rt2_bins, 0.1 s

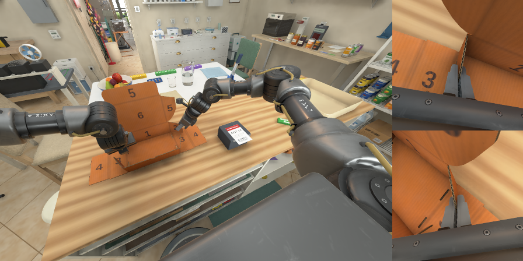R 623 -151 43, 29 50 -82, 78 -62 -10, 2. L 602 122 46, 51 9 -85, 16 -99 -2, 2. Base. Head -24 46. Camera 123 -33 547, 63 -28 -72, -41 -91 0

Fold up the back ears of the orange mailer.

0 127 128 128 127 128 121 255 130 124 127 131 129 152 255 128 128 128 128 128
